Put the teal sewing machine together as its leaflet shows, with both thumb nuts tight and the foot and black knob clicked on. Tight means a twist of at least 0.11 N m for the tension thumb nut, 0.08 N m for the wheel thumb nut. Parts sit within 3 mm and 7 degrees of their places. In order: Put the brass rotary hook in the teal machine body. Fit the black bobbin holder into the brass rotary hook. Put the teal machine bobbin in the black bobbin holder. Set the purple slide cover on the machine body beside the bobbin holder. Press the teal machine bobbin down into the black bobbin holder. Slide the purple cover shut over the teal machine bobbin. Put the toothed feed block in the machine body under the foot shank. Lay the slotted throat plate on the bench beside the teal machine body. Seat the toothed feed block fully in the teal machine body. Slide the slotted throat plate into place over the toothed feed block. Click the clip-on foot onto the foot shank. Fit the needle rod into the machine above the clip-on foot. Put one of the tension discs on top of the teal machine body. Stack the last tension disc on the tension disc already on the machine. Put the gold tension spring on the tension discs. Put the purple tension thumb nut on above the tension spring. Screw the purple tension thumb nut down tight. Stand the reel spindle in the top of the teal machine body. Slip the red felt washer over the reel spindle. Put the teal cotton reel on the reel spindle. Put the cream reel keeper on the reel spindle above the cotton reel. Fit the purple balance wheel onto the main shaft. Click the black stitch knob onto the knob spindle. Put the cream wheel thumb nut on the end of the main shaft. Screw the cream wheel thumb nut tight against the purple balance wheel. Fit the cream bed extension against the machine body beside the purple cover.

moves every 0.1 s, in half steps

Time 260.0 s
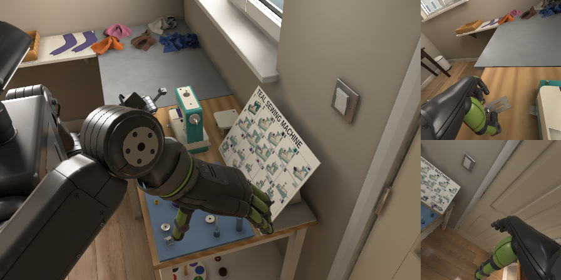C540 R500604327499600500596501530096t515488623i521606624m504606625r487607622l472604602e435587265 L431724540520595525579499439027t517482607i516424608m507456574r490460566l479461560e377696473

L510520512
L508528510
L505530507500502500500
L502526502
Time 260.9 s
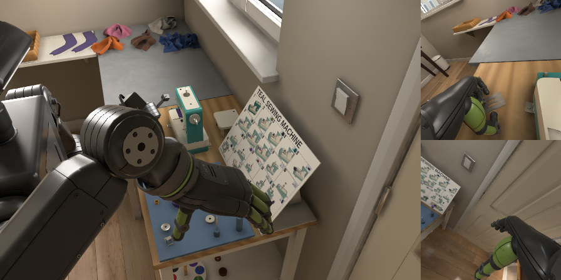C540 R500604327499600500596501530096t515488623i521606624m504606625r487607622l472604602e435587265 L432732542520595524578499438027t517482607i516424608m507456574r490460566l479461560e379697472

hold
Li500505500
Li500505500
Li500505500
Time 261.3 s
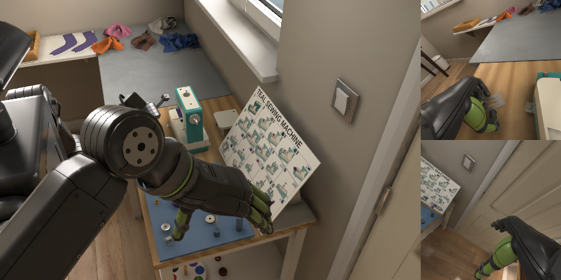C540 R500604327499600500596501530096t515488623i521606624m504606625r487607622l472604602e435587265 L432732542520595524578499438019t517477607i517430608m507456574r490460566l479461560e379697472

Lt500502500i501505500
Lt500504500
Lt500496498i500503498m500500499l500500499
Lt501491497i501506496m500500497r500500497l500500497
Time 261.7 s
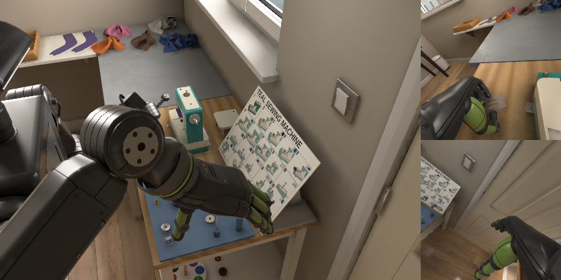C540 R500604327499600500596501530096t515488623i521606624m504606625r487607622l472604602e435587265 L432732542520595524578499438019t517479607i517434608m507456574r490460566l479461559e379697472

Lt501486496i502510495l501500497
Li502512495m500500497
Lt501491497m500500497r500500497l501499498
Lt501495499i501504500m500500497l501500498
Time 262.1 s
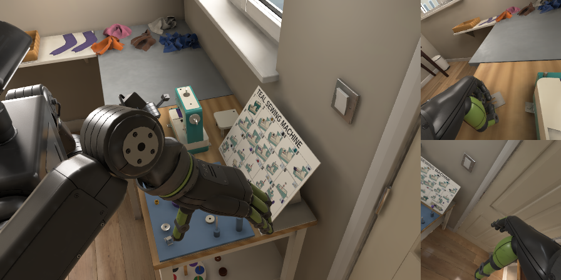C540 R500604327499600500596501530096t515488623i521606624m504606625r487607622l472604602e435587265 L432732542520595524578499438001t518466603i519444603m507456570r491460563l479461556e379697472

Lt500503504i499500505m500500504r500500504l500500503
Lt499502504i499500505
Lt499500503i499501503
Lt500497501i501504501
